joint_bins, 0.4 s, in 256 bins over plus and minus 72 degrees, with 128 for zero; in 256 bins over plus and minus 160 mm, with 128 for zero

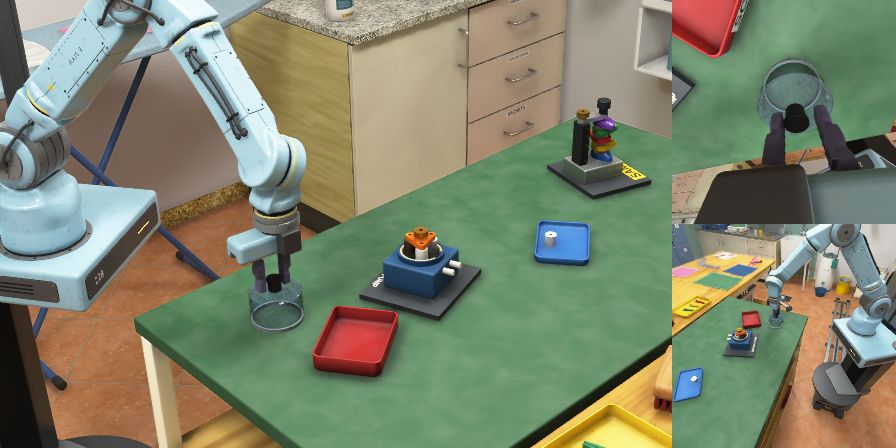R joints 6 37 -13 104 -1 47 3, 553 -132 73, 0 -1 -100, -65 -76 1, 31. Torso joints 559. Base. Camera 1046 -1432 920, -26 84 -48, 96 27 -5

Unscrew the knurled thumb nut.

128 127 128 128 128 129 128 132 128 128 128 128
